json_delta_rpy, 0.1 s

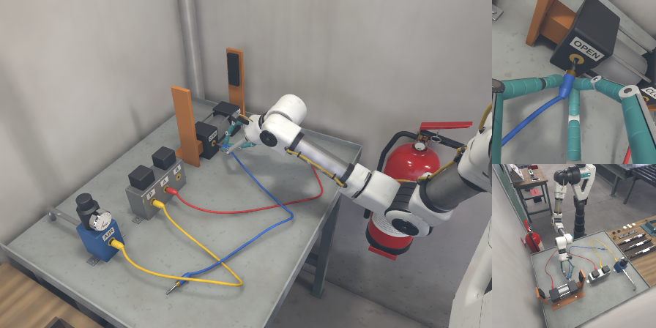R 686 -431 55, 73 -12 -68, -6 -99 11, 7, tips 0 -22 198, 5 1 200, -2 1 200. Base. Camera 162 332 763, 39 -65 -65, -87 -50 -2

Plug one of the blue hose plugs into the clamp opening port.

{"arm": {"grip": 0.16}}
